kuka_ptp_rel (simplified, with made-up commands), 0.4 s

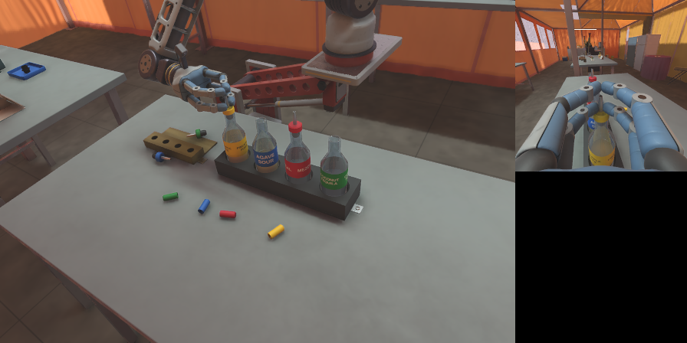R joints 113 51 90 74 99 -53, 304 -594 209, 100 -8 -5, -8 -100 1, 0, tips 19 -6 146, 18 7 146, -18 9 147, -18 -11 147. Torso joints 372. Base. Camera 826 -1050 582, -53 53 -66, 77 62 -13

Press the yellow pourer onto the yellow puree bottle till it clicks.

PTP_REL {A1 -0.01, A2 -1.36, A3 0.20, A4 0.20, A5 0.32, A6 1.12}
